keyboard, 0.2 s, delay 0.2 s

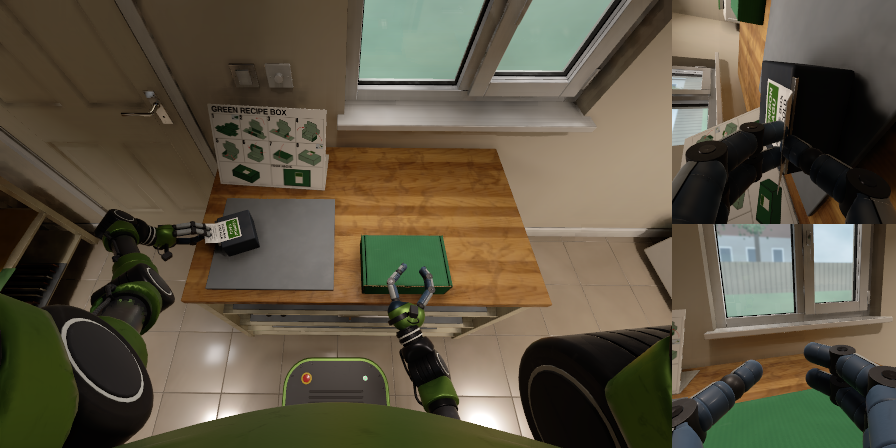R 204 727 275, 25 -13 96, 96 -4 -26, 33, tips 0 -26 145, 12 24 146, -12 24 146. L -423 831 444, 87 38 31, -35 93 -13, 0, tips 0 6 143, 12 -6 146, -12 -5 146. Base. Head 0 60. Camera 1755, 0 87 50, 100 0 0

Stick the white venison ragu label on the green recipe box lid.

L> a13 r38 s5
